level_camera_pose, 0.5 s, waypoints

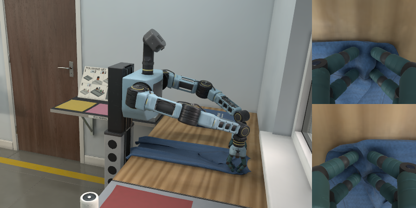R 452 762 1386, 0 100 0, -96 0 29, 10, tips 18 -15 131, 19 12 129, -19 12 129, -19 -13 130. L 512 761 1588, 0 100 0, 96 0 -28, 15, tips 18 17 131, 19 -14 130, -19 -15 130, -19 16 131. Base. Camera 779, 1 30 96, 100 -5 0
R613690597500600500404500529010t500500500i500500500m500500500r500500500 L628690647500600500596500472015t500500500i500500500m500500500r500500500 B500500500

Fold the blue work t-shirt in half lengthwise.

R612691597500600500404500529000t500514494i500481492m500482492r500520491 L627691647500600500596500472000t500480492i500529486m500529486r500469485
